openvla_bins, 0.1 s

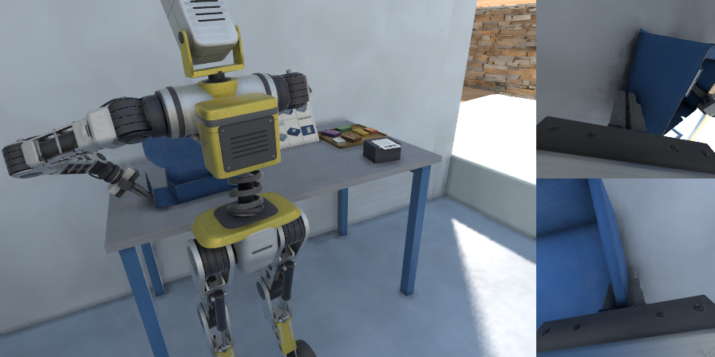R -138 -12 1368, -7 73 68, 89 -26 37, 9. L -456 61 1231, 62 54 56, 64 -76 3, 4. Base. Camera 575, -8 -90 -42

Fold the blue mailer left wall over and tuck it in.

128 128 128 128 128 128 16 131 124 127 128 127 128 46 128 128 128
